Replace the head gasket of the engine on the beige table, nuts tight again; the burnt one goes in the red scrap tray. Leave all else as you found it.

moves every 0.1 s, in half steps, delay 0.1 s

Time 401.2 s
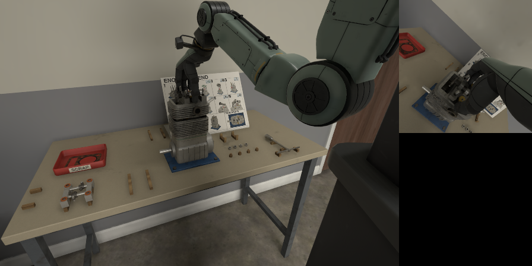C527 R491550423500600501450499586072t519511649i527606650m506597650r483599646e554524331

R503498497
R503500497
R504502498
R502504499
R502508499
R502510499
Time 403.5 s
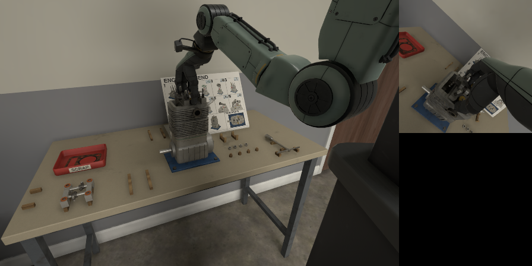C527 R491551423500600501451499587068t520513649i528605650m505596650r484598645e555524330

R504502500499498498500i500474497m499486497
R504504498
R501506497500502500500
hold
hold
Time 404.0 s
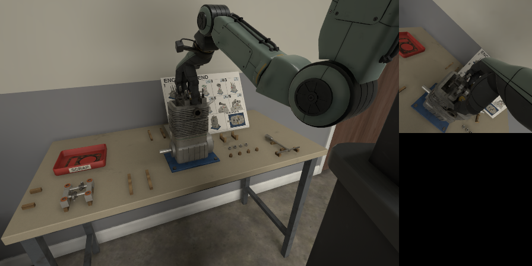C527 R491552423500600502450498587070t520511649i528605650m506595650r484598645e555524330

R500490500
hold
hold
hold
R501490497
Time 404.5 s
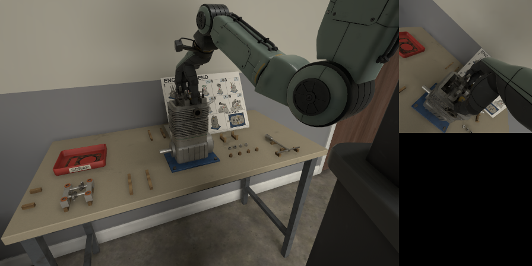C527 R491551423500600501450499587071t520510649i527605650m506595650r483598645e555524330

hold
hold
hold
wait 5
R501498497500500500500t500525498i500486500m499493499r501497500
Rt500502500i500499500m500499500r500499500
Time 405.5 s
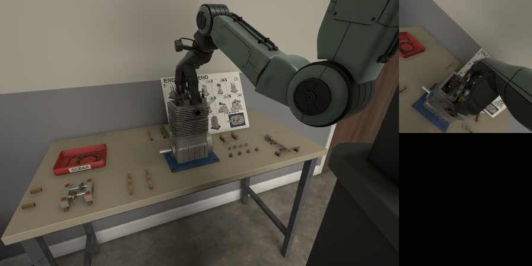C527 R491551423500600501450499587071t520510649i527605650m506595650r483598645e555524330

Rt500499500i500501500m500501500r500501500
hold
Rt500501500i500501500m499501500r501501500
Rt500500499m499501500r501501500
Rt500496500i500504500m500505500r501504500
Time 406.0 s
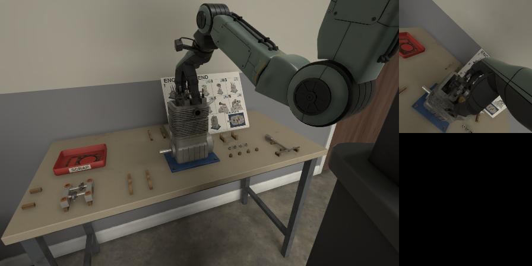C527 R491551423500600501450499587076t520508649i527608650m506597651r483601645e554524330

Rt500493500i500508500m499512499r501509500
Rt500492500i500511500m499518499r501513500
Rt500493500i500507500m499515499r500511500
Rt500495500i500505500r500507500
Rm500502500
